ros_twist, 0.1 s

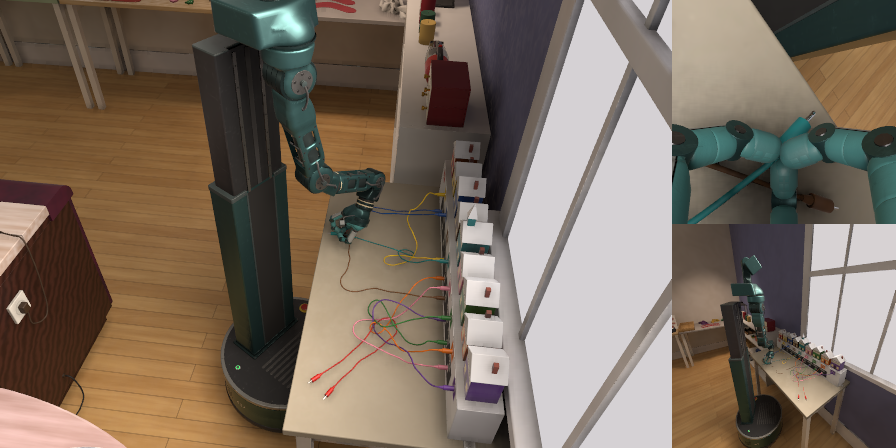R 87 195 20, -50 -25 -83, -76 59 28, 2, tips 0 -11 136, 6 3 133, -9 5 136. Base. Camera 939 -867 1309, -47 57 -67, 77 64 2

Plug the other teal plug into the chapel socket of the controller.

twist: {linear: {x: -0.002, y: 0.001, z: 0.008}, angular: {x: 0.00, y: 0.00, z: 0.00}}
gripper: {position: 0.000}
thumb: {thumb_x: 0.000, thumb_y: 0.000, thumb_z: 0.000}
index: {index_x: 0.010, index_y: 0.001, index_z: 0.005}
middle: {middle_x: 0.000, middle_y: 0.000, middle_z: 0.000}
cmd_vel: {linear: {x: 0.000, y: 0.000}, angular: {z: 0.00}}
